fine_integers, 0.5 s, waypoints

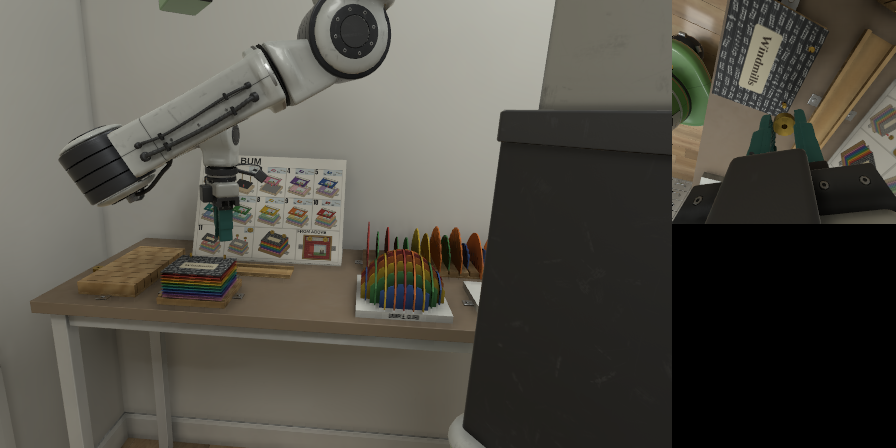R 693 76 105, 0 0 -100, 100 0 0, 25. Base. Camera -209 325 372, 83 -50 -25, -51 -86 4
69347,7635,10461,22230,22134,-23,2468,0,0,0

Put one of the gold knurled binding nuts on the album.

69347,7635,7861,22254,22115,-12,1683,63,43,0
